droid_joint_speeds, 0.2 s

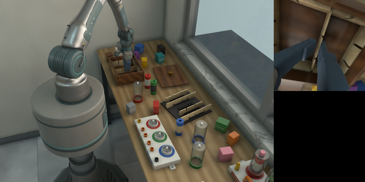R joints -58 49 108 5 23 42, 299 444 38, -3 2 -100, -21 98 2, 10. Torso joints 217. Base. Camera 249 -1014 1000, 6 78 -62, 100 -9 -1

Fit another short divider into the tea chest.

[-0.02, -0.41, 0.08, -0.11, 0.31, 0.14, 0.89, 0.000, 0.000, 0.000, 0.00]
